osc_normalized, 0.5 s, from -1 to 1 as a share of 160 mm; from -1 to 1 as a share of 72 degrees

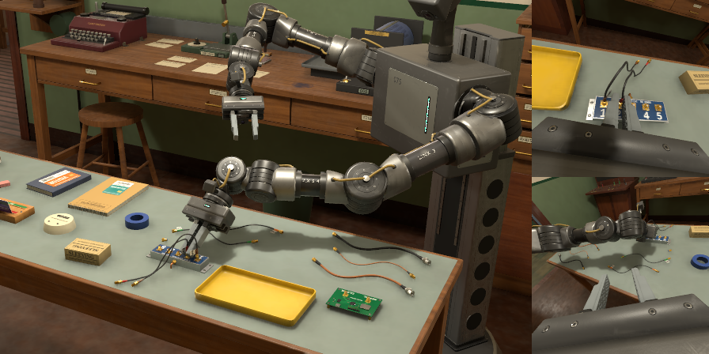R 570 -115 193, 30 83 -47, 94 -34 0, 40. L 832 140 38, 69 38 -61, 49 -87 1, 8. Camera 1332 1505 849, -42 -82 -40, -89 45 2

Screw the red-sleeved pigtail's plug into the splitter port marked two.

[-0.001, -0.002, 0.000, 0.000, 0.000, 0.000, 0.27, -0.005, 0.000, 0.000, 0.006, 0.000, -0.280, 0.99]
